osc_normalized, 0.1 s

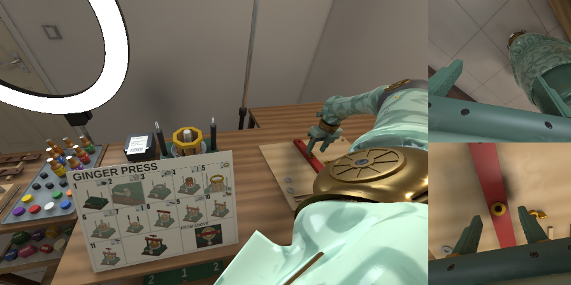R 186 -766 890, 0 0 -100, -58 -81 0, 56. L 154 336 782, -1 0 -100, 0 -100 0, 110. Base. Head -45 41. Camera 111 -60 1423, 53 -53 -66, -71 -71 0

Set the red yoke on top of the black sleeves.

[0.003, 0.002, -0.027, 0.000, 0.000, 0.000, -0.02, 0.000, 0.000, 0.000, 0.000, 0.000, 0.000, -1.00, 0.000, 0.000, 0.000, 0.000, 0.000]
